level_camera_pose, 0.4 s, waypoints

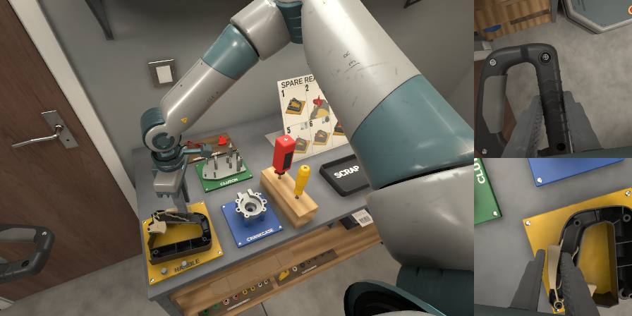R -148 520 350, 1 100 0, -4 0 -100, 23. L -453 433 139, 0 100 0, 26 0 -97, 29. Base. Head -24 44. Camera 595, 0 70 72, 100 0 0
R463630337501600500496500400023 L387608285500600500526500403029 B500500500 E500500

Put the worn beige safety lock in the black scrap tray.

R463635337500600500496500400023 L387608285500600500526500403000
